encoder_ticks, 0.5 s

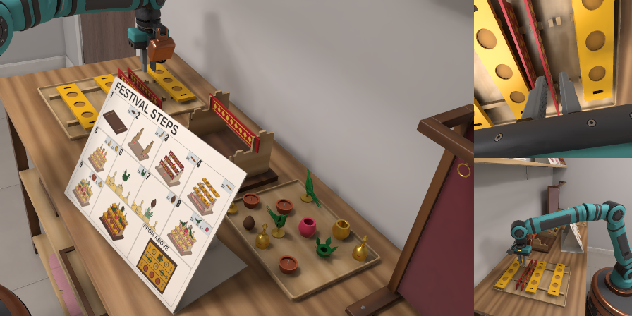R joints -49 26 76 0 78 118, 614 640 860, 0 0 -100, 93 36 0, 18. Base. Camera 520 -745 1543, 23 78 -59, 97 -21 10
1488,2338,2917,2047,2934,3388,18,0,0,2048

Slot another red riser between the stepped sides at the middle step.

1478,2344,2997,2048,2849,3398,18,0,0,2048
